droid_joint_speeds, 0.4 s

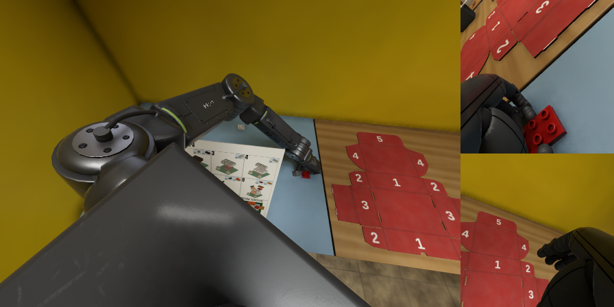R joints -3 115 17 120 -85 59 -139, 461 -333 1262, 0 0 -100, 100 0 0, 81, tips 13 -10 103, 18 89 104, 3 90 105, -11 90 102, -24 88 86. L joints 72 13 -119 74 56 -19 32, 511 -40 838, 0 0 -100, -55 83 0, 16, tips 14 -19 91, 14 -58 91, 5 -37 55, -8 -34 50, -18 -34 44. Torso joints 839. Base. Head 40 61. Camera 103 41 1491, 36 31 -88, 65 -76 0

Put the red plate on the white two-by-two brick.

[0.01, 0.00, 0.00, 0.00, 0.00, 0.00, 0.00, 0.00, 0.000, 0.000, 0.000, 0.000, 0.000, 0.000, 0.000, 0.000, 0.000, 0.000, 0.000, 0.000, 0.000, 0.000, 0.000, 0.09, 0.06, 0.04, 0.16, -0.01, -0.10, 0.04, 0.98, 0.000, 0.000, 0.000, 0.000, 0.000, 0.000, 0.000, -0.003, -0.001, -0.002, -0.002, -0.001, 0.000, 0.000, 0.000, 0.000, 0.000, 0.000, 0.000, 0.00, 0.00]
